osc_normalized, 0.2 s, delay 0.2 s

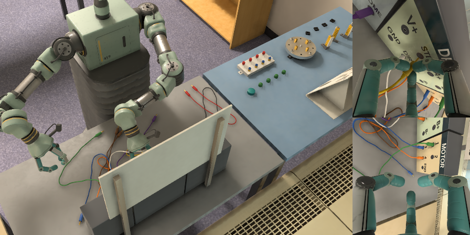R 492 -450 1088, 46 32 -83, 83 -48 28, 27, tips 0 -22 133, 19 11 132, -19 10 133. L 628 -151 976, 73 1 -68, 68 0 73, 9, tips 0 11 131, 12 -5 132, -12 -6 132. Base. Camera 1300 -538 2317, -49 37 -79, 57 82 3

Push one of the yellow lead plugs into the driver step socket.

[0.000, 0.000, 0.000, 0.000, 0.000, 0.000, 0.62, 0.000, 0.000, 0.000, 0.000, 0.000, 0.000, 0.000, 0.000, 0.000, 0.019, -0.001, -0.005, 0.000, 0.000, 0.000, 1.00, 0.000, 0.000, 0.000, 0.000, 0.000, 0.000, 0.000, 0.000, 0.000, 0.000, 0.000, 0.000]
